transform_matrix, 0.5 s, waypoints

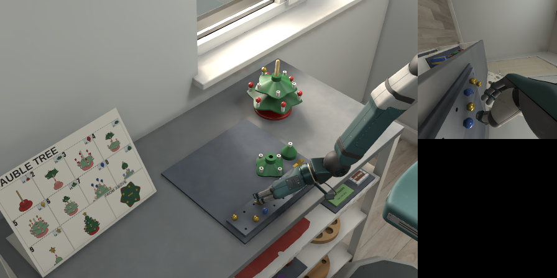R 415 399 66, 67 14 -73, 8 96 26, 24, tips 15 27 124, 24 66 126, 7 66 125. Camera -146 1190 1195, 52 -52 -68, -71 -71 0
matrix: -0.737 0.084 0.670 0.415 0.237 0.961 0.141 0.399 -0.632 0.263 -0.729 0.066; gripper: 0.024; thumb: 0.015 0.027 0.124; index: 0.024 0.066 0.126; middle: 0.007 0.066 0.125

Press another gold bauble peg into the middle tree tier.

matrix: -0.689 0.001 0.725 0.415 0.142 0.981 0.134 0.401 -0.711 0.196 -0.675 0.039; middle: 0.007 0.067 0.125
